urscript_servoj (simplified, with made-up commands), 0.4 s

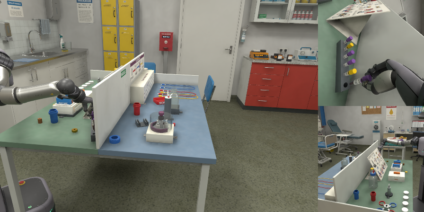R joints 145 115 56 77 -87 -68 -53, 366 -591 134, 12 -12 -99, 96 25 9, 7, tips 13 28 104, 20 50 106, 5 44 105, -8 34 48. Torso joints 817. Base. Camera -26 -1562 560, 60 72 -34, 78 -63 3
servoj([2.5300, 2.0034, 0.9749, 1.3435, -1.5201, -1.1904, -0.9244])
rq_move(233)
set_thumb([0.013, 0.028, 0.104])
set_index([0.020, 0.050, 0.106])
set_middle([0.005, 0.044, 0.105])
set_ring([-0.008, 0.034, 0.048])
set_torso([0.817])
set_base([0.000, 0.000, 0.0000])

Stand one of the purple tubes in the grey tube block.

servoj([2.5422, 1.9623, 1.0965, 1.4390, -1.5722, -1.3225, -0.7807])
rq_move(255)
set_thumb([0.014, 0.043, 0.099])
set_index([0.018, 0.039, 0.102])
set_middle([0.005, 0.039, 0.102])
set_ring([-0.008, 0.035, 0.048])
set_torso([0.818])
set_base([0.000, 0.000, -0.0001])
